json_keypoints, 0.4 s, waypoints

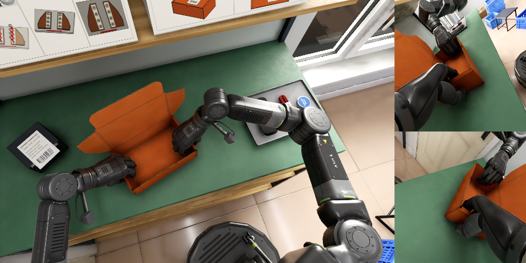R 529 -94 867, 2 -3 -100, 7 100 -3, 17, tips 15 33 123, 21 67 125, 4 62 124, -13 60 122, -28 62 109. L 563 131 885, -1 -13 -99, 3 99 -13, 10, tips 16 -39 122, 22 -63 125, 4 -64 124, -12 -65 121, -28 -65 109. Base. Camera 308 65 1652, 29 -26 -92, -61 -79 3
{"right": {"points": [526.4, -91.2, 987.4, 527.8, -112.8, 867.9, 530.4, -76.1, 867.0], "thumb": [15.2, 32.6, 123.2], "index": [21.1, 66.8, 124.6], "middle": [4.3, 61.9, 124.2], "ring": [-12.6, 59.9, 121.9], "little": [-27.8, 61.9, 109.0]}, "left": {"points": [563.7, 146.6, 1003.9, 563.4, 145.7, 883.0, 562.6, 116.2, 886.9], "thumb": [15.7, -38.6, 121.5], "index": [21.9, -62.8, 124.6], "middle": [4.4, -64.0, 124.1], "ring": [-11.8, -65.3, 120.6], "little": [-28.0, -64.5, 109.1]}, "base": [0.0, 0.0, 0.000]}

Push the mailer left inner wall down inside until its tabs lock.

{"right": {"points": [526.0, -92.2, 974.4, 527.3, -109.4, 855.1, 528.8, -87.2, 854.0], "thumb": [15.3, 36.5, 122.2], "index": [21.2, 61.7, 124.6], "middle": [4.3, 62.8, 124.2], "ring": [-12.6, 59.8, 122.0], "little": [-27.8, 61.8, 109.0]}, "left": {"points": [563.4, 110.1, 1003.6, 563.3, 137.6, 886.3, 562.7, 117.4, 883.4], "thumb": [18.5, -63.9, 108.8], "index": [19.9, -46.1, 118.3], "middle": [4.2, -55.2, 120.2], "ring": [-11.8, -62.7, 120.4], "little": [-28.1, -61.9, 108.6]}, "base": [0.1, 0.0, 0.000]}
